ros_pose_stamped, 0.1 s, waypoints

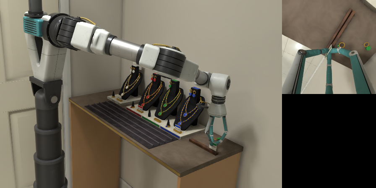R 531 -554 45, 1 0 -100, 99 -11 1, 0, tips 0 -6 199, 4 4 199, -5 4 199. Base. Camera -651 -1277 722, 66 68 -32, 72 -69 4
pose: {position: {x: 0.5311, y: -0.5542, z: 0.0454}, orientation: {x: 0.746, y: 0.666, z: 0.001, w: 0.003}}
gripper: {position: 0.0000}
thumb: {thumb_x: 0.0000, thumb_y: -0.0064, thumb_z: 0.1985}
index: {index_x: 0.0037, index_y: 0.0037, index_z: 0.1988}
middle: {middle_x: -0.0049, middle_y: 0.0037, middle_z: 0.1986}
base: {forward: 0.0000, left: 0.0000, turn_left: 0.000}

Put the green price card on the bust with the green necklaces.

pose: {position: {x: 0.5315, y: -0.5497, z: 0.0527}, orientation: {x: 0.746, y: 0.666, z: -0.001, w: -0.001}}
gripper: {position: 0.0071}
thumb: {thumb_x: 0.0000, thumb_y: 0.0048, thumb_z: 0.1943}
index: {index_x: -0.0113, index_y: -0.0067, index_z: 0.1916}
middle: {middle_x: 0.0089, middle_y: -0.0052, middle_z: 0.1923}
base: {forward: -0.0001, left: -0.0003, turn_left: 0.000}
